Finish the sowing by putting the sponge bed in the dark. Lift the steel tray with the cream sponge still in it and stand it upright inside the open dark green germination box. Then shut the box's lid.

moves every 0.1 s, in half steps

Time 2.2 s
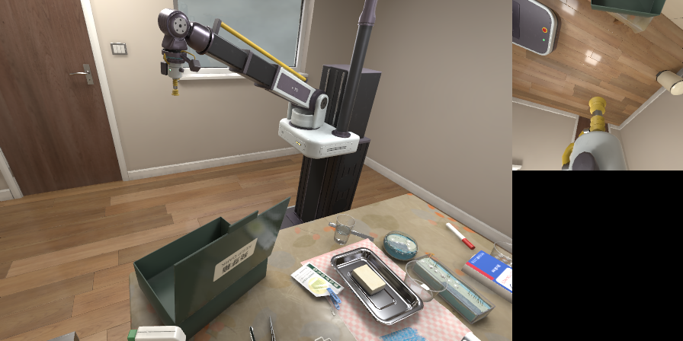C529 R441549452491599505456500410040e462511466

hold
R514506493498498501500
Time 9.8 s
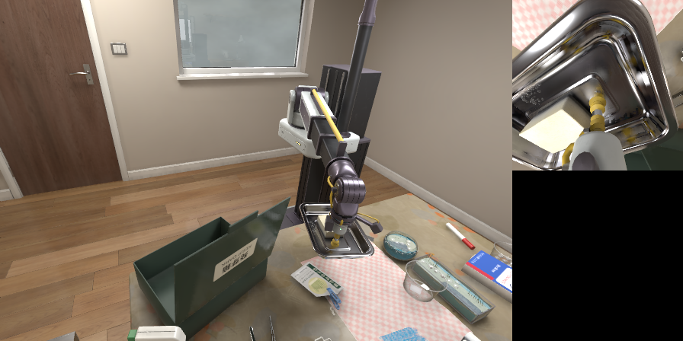C529 R565639392500600500473500404000e567589415

R411496564500526502500
R411498564500526500500
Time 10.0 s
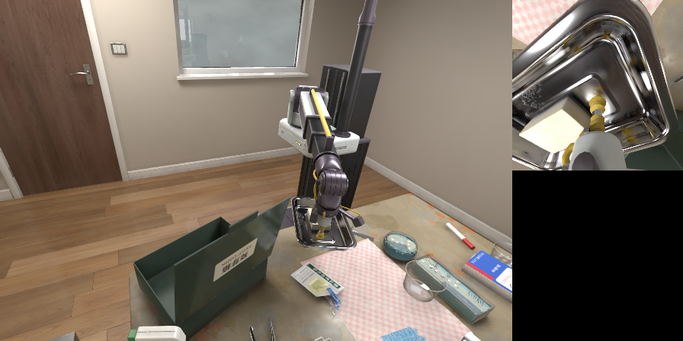C529 R555639399500600499463499407000e559588423

R410500562502526500500
R408498559502524500500
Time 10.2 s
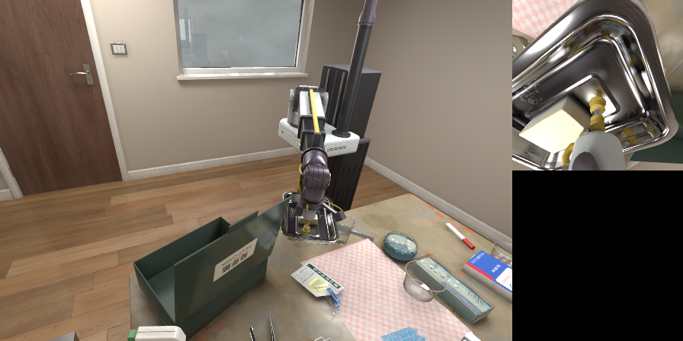C529 R545639406500600500454500411000e551588429

R407498557502524500500
R404498552502524500500
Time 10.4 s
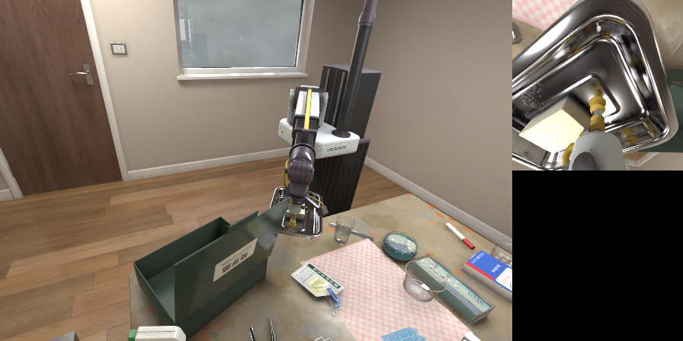C529 R538639411500600500449500414000e543588435

R400500543500522500500
R397498531500522500500
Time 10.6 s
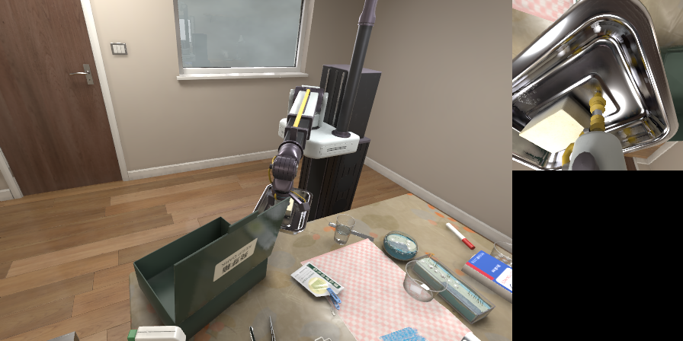C529 R524639417501600499440500420000e533588440

R393498516501522502500
R393498497501520502500
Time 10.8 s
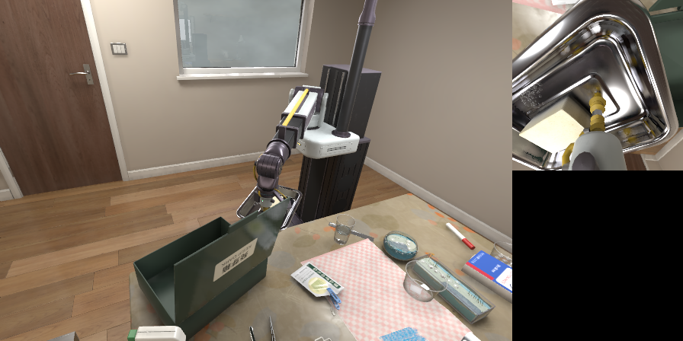C529 R512639418500600500433500425000e524588442

R396500478502520500500
R401500460500520500500
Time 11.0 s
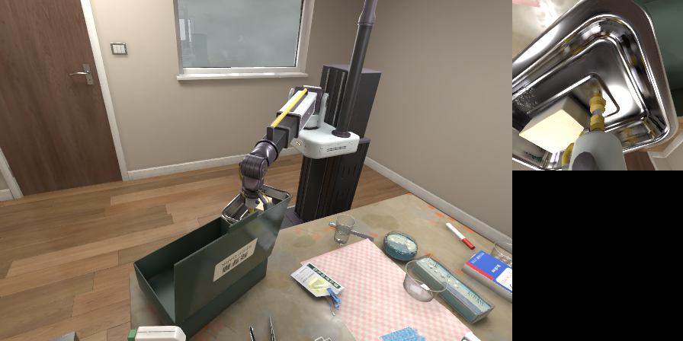C529 R501639415500600500428500431000e514588439

R407500443500520500500
R416500433500518500500
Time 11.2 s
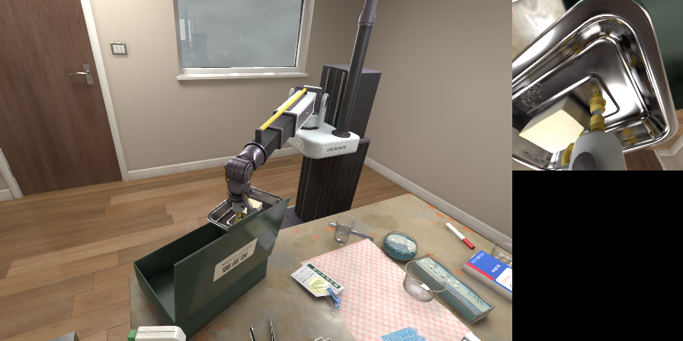C529 R491639409500600500423500436000e504589433

R422500426500518500500
R425500421500516500500
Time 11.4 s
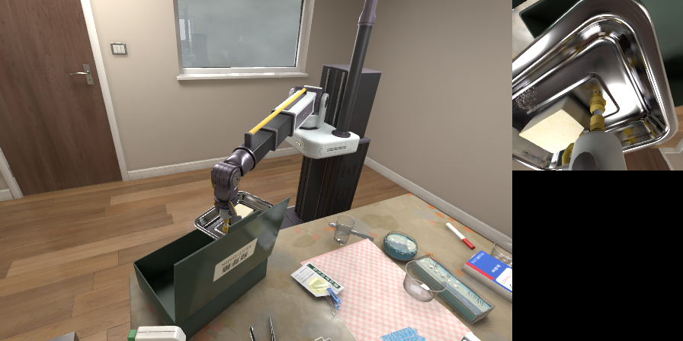C529 R483640401500600500419500442000e496589425

R428500418502516500500
R431500414502516500500
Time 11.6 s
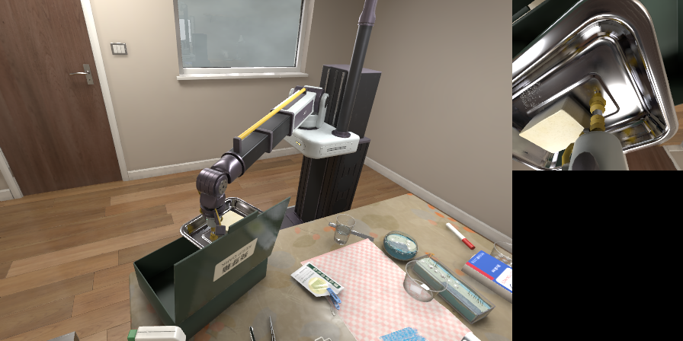C529 R474640391500600501415500447000e488589415

R437502414500514500500
R441508417500512500500
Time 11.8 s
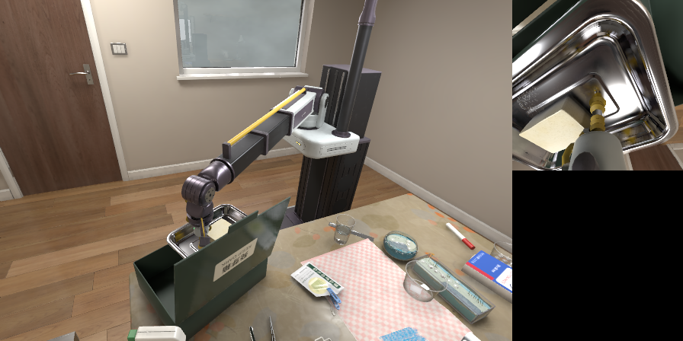C529 R468640382500600500413500451000e481590406

R451534432500510500500
R467562452500508500500
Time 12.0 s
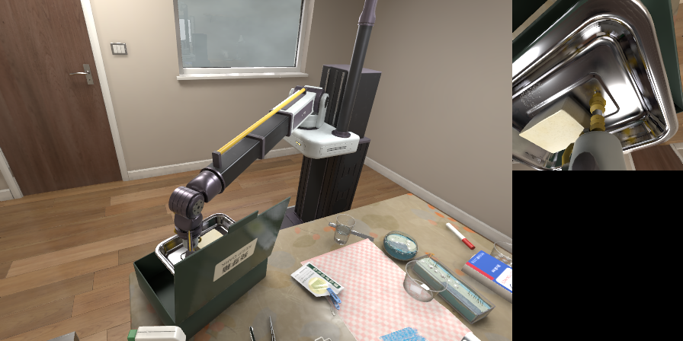C529 R463645375500600501411500454000e475593398

R485580478
R496586493
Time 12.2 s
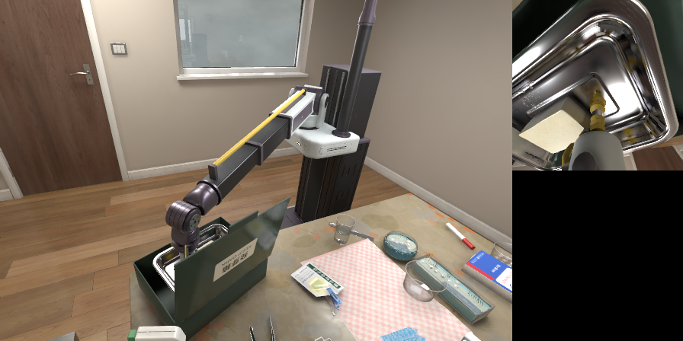C529 R461655373500600500411500455000e473601395

R500580500
R500566500
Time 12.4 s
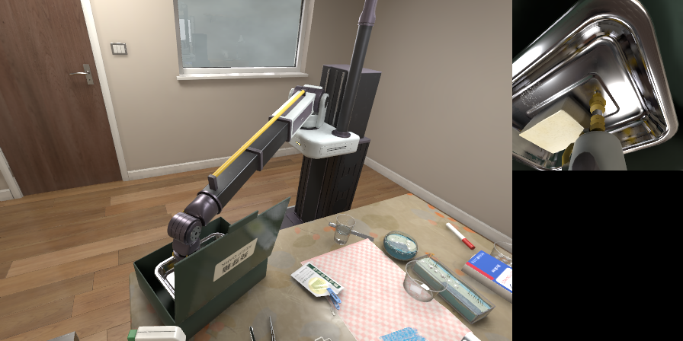C529 R461663373500600500411500455000e473609395

R500550502
R500534500
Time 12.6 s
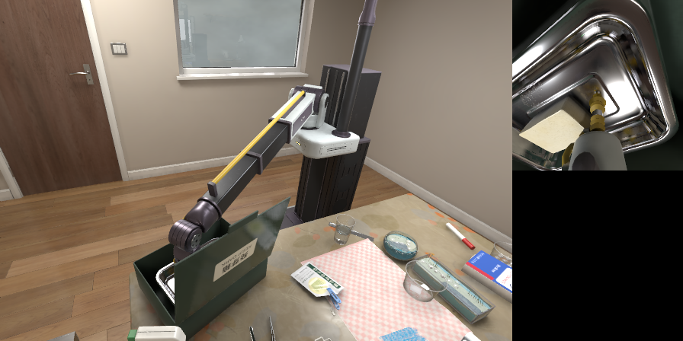C529 R461669373500600500411500455000e473614395

R500526500
R500522500498500500530
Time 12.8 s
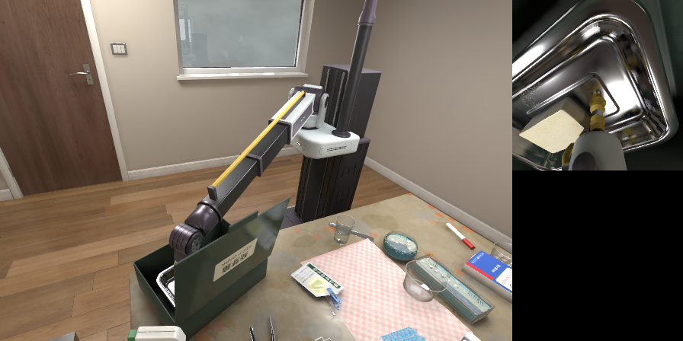C529 R461671373500600500411500455000e473617394

R500512502
hold
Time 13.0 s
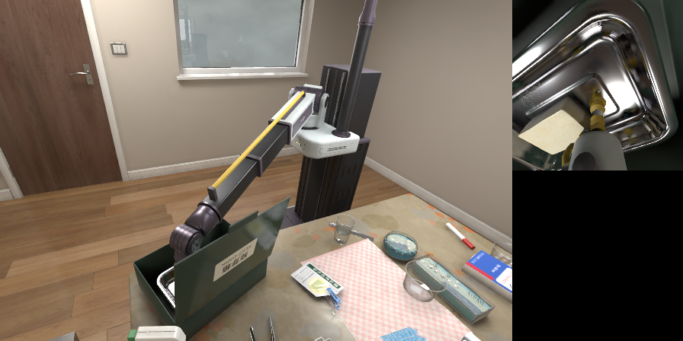C529 R461672373500600499411499455040e473618395

hold
hold
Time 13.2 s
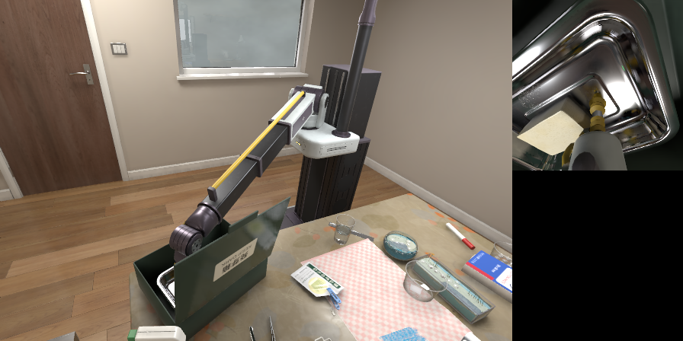C529 R461672373500600499411500455040e473619395

R500500500
hold
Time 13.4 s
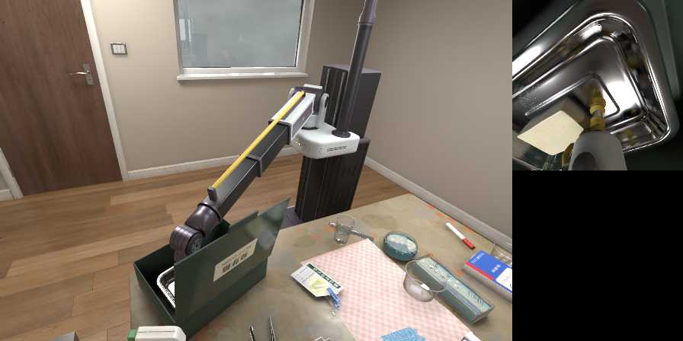C529 R461672373500600499411500455040e473619395

hold
R500480500499502496500
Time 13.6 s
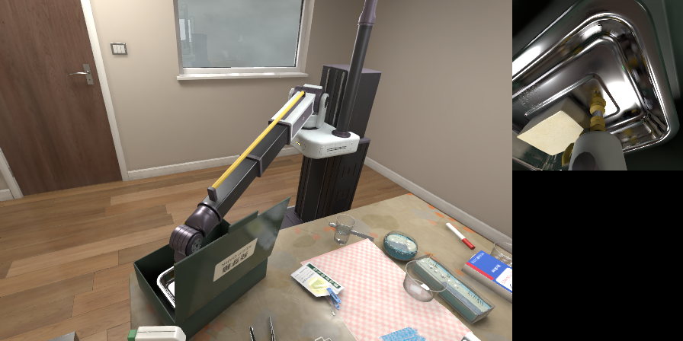C529 R461672373500600499411500455040e473619395

R500458500498504491500
R502438500494508484500
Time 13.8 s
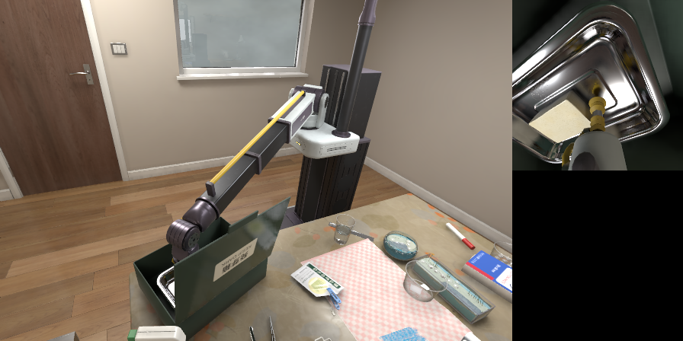C529 R461666373504600498410503457040e472615395

R505430497489512477500
R512426495489514472500
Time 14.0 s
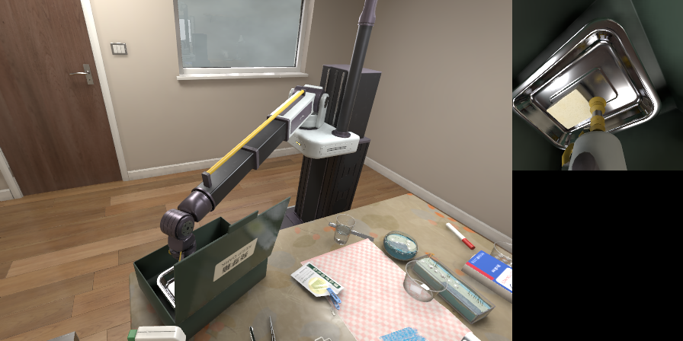C529 R462658373514599493408510461040e469608397

R518426492489514472500
R523432489487514470500
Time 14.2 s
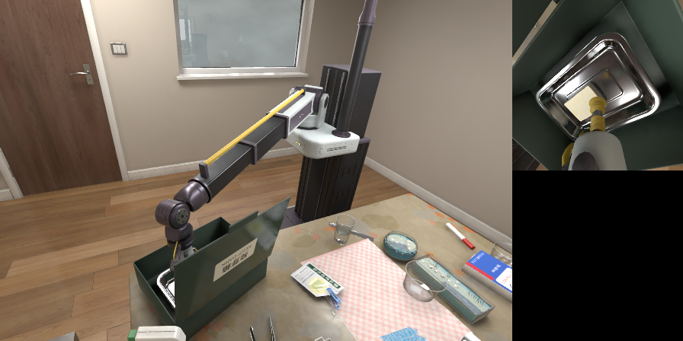C529 R464650372523596488408518466040e466602399

R528434487485514469500
R531436485487514470500
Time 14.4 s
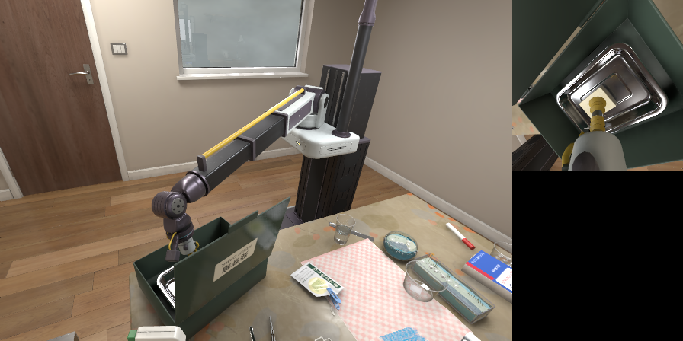C529 R467643370533592481409527469040e465597400

R533436486487514470500
R533438486488514468500
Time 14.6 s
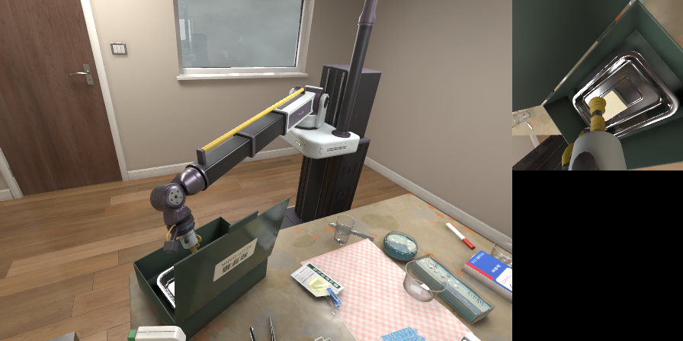C529 R471637369542587475411536473040e464593402

R531438485488514468500
R531436485487514470500
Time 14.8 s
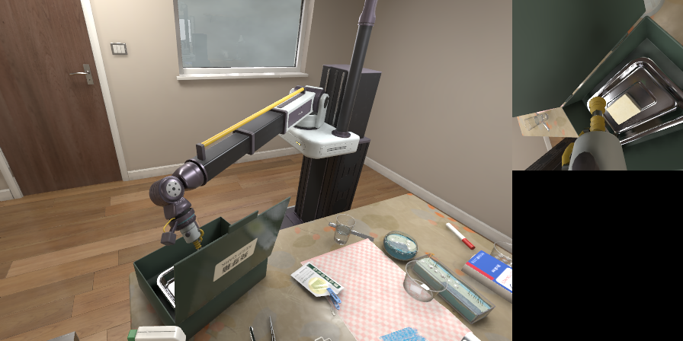C529 R474630367551580468414545476040e463590403

R530438487485514469500
R528440487485516469500
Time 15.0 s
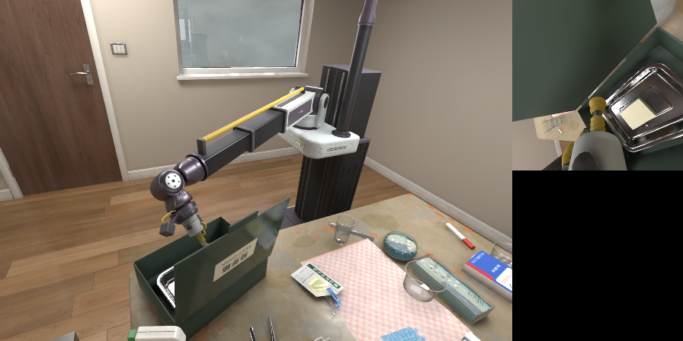C529 R478623365557572461418553477040e464587405

R526442486487516470500
R528442489487514470500
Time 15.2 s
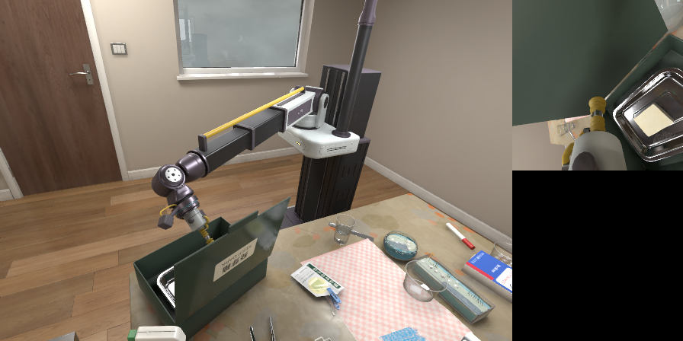C529 R481616364562563454423561480040e464585407

R525444490487514470500
R523446489487514470500
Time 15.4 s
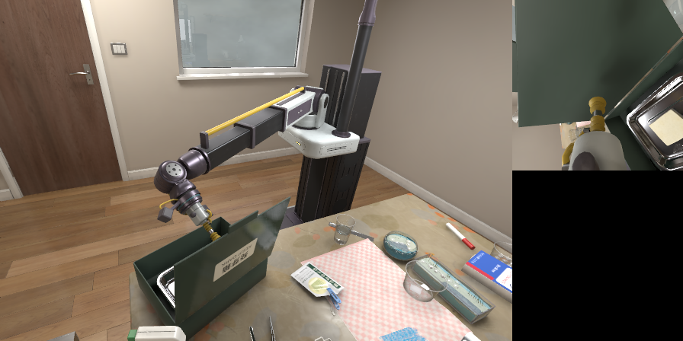C529 R483612363565556449428566480040e465584408

R523446489485514469500
R523446489485514469500
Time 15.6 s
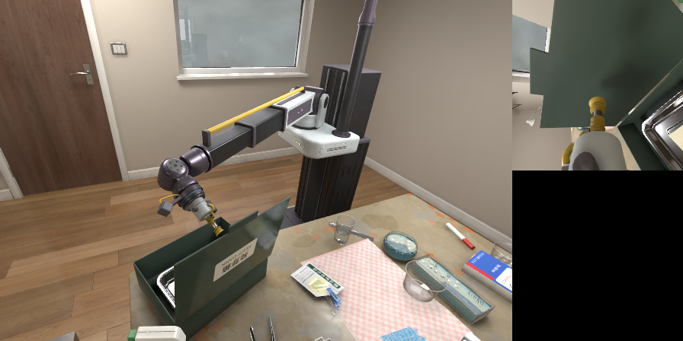C529 R486604361569543441437575480040e466583410

R521446489487514470500
R521450489489514470500
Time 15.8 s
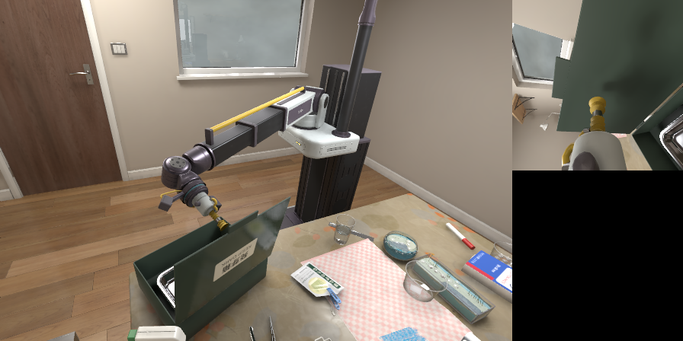C529 R488598360570532436444580479040e468582412

R519454490488512474500
R516464494491510479500
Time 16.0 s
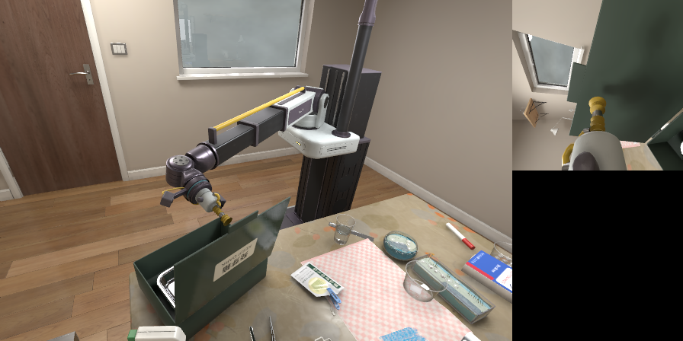C529 R490594359569523432451584478040e470582413

R511474497494508484500
R505486497
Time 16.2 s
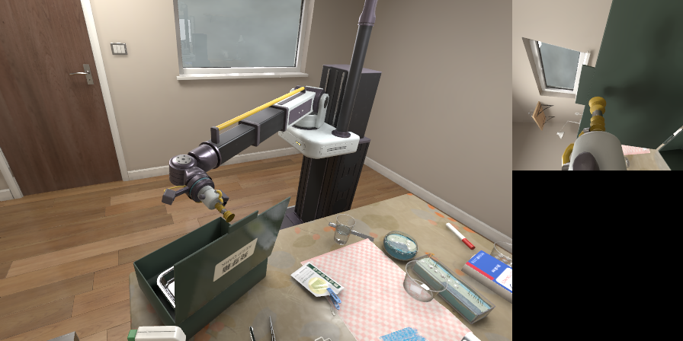C529 R491591359568518429454586478040e471582414

R502496499499500498500
R500500500
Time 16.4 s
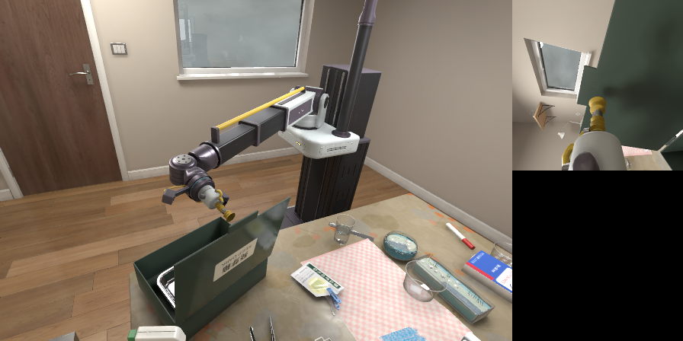C529 R491591358569518429455586478040e472582414

hold
R502500499500500500460
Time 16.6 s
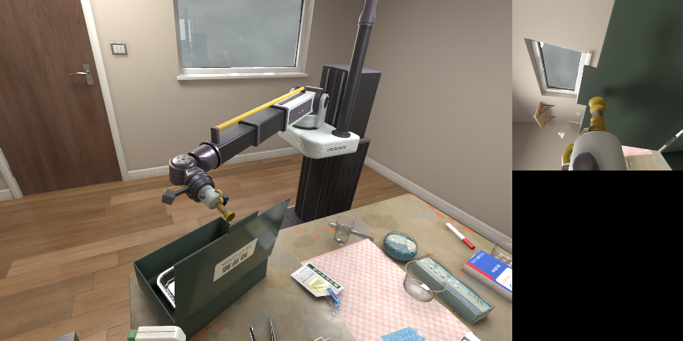C529 R491591359569518430455586478040e472582414

R511504488
R522506479
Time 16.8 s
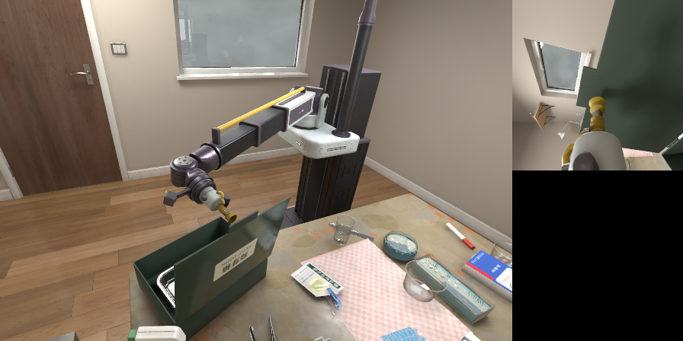C529 R493592357569518430455587478040e472582413

R524506477
R520504480
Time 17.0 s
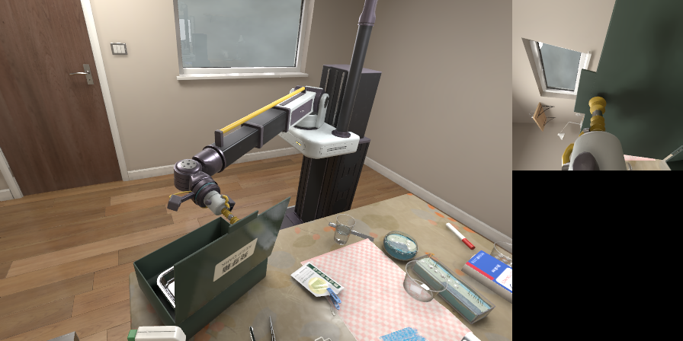C529 R495592355569518430455587478040e475583410

R515504483
R511502488498500500500
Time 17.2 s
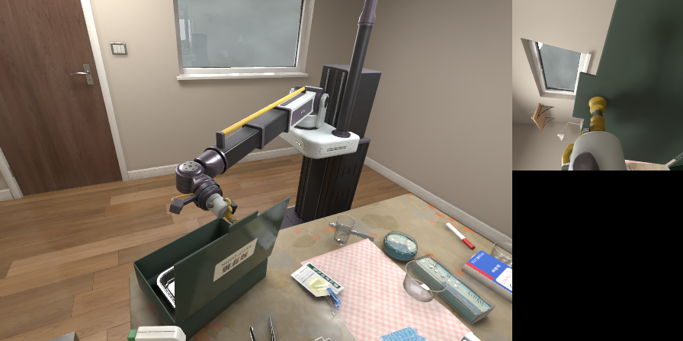C529 R497593353569518430455587478000e476583409

R500500502495500497500
R485496517492500492500
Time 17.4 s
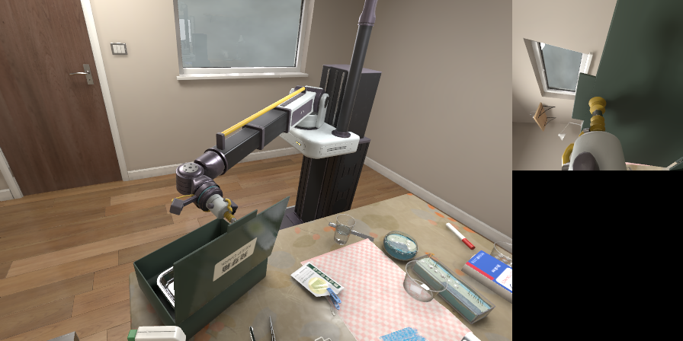C529 R496593353569514429457587476000e476584409

R470496529485500486500
R461496540480500480500
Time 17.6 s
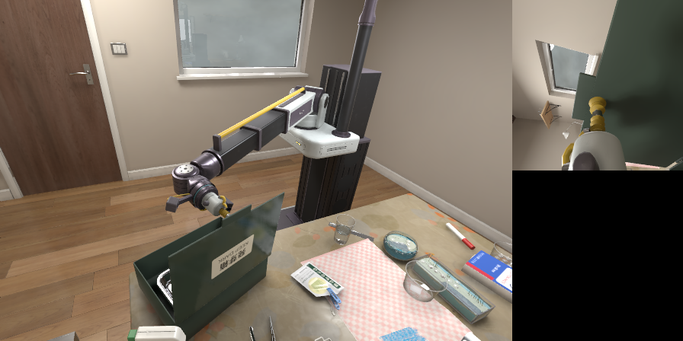C529 R493592357570505428462588470000e473587412

R453500548477500476500
R448504551475500475500
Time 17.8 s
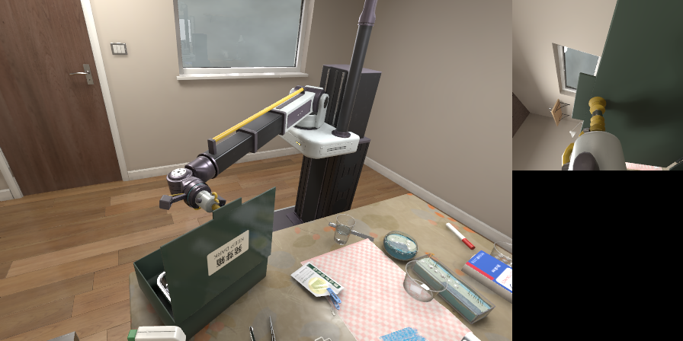C529 R488592362570492429470587461000e469592416

R447510553474500473500
R448514551474500473500
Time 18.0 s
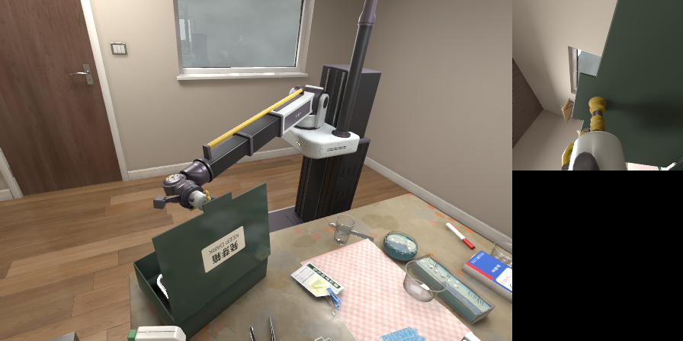C529 R482593368568478430479585452000e465599421

R448520551474500473500
R448526551475500475530
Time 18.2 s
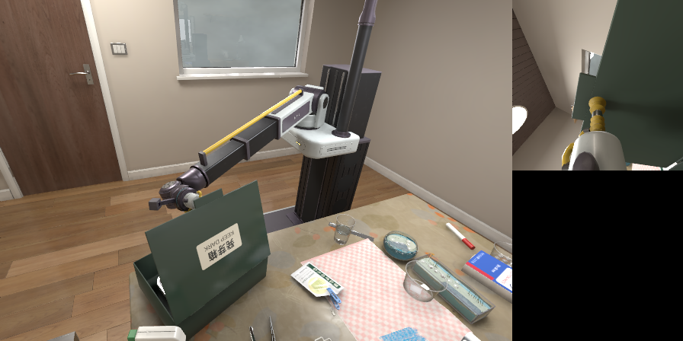C529 R477596374565464433487582444000e461606425

R442538557482500481500
R437550562
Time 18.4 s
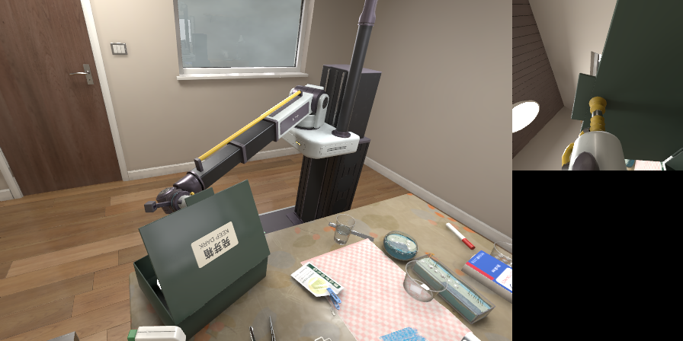C529 R470600380563456435492579439040e457614429

R436558564507500506500
R439564561518500517500
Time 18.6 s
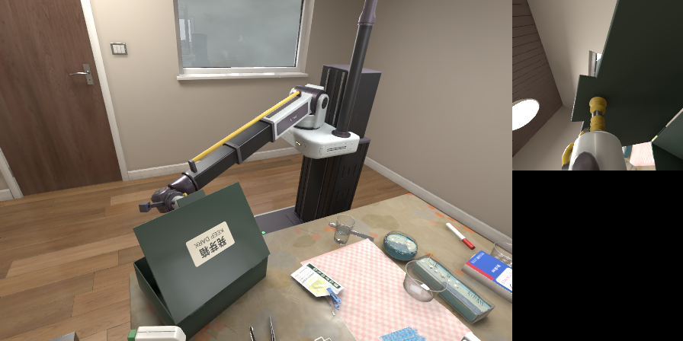C529 R463607387564461434489581442040e450619435

R442572557523500524500
R447580553527500525500
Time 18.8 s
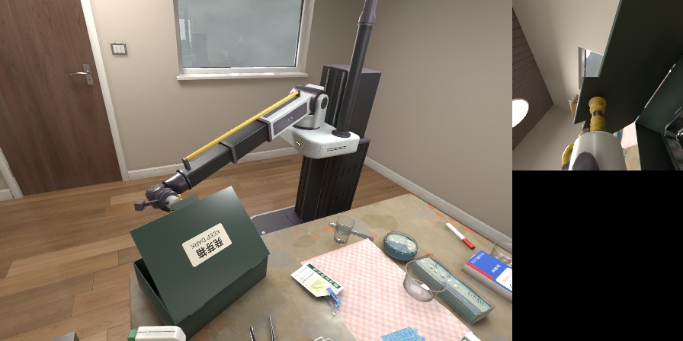C529 R457615394567474431481585450040e444621442

R453588548527500525500
R461588540527500525500
